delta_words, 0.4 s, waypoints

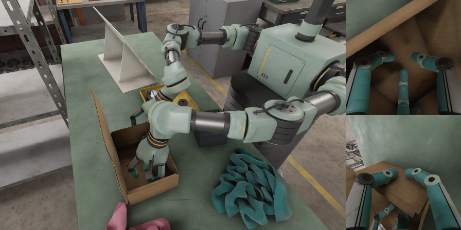R -107 566 475, -55 80 -25, 84 51 -19, 26, tips 0 -21 146, 13 5 148, -25 14 147. L -75 578 316, -29 95 -13, -86 -32 -40, 37, tips 0 26 147, 23 -14 146, -23 -13 147. Base. Camera 1460, 2 71 71, 100 -3 0

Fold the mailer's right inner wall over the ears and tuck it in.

R left 2 down 2 near 1 tipaway 0 close 25t500516492i475488483m522488489 L down 20 near 1 tipright 1 open 10t500501501i499487502m498491503 B500500500
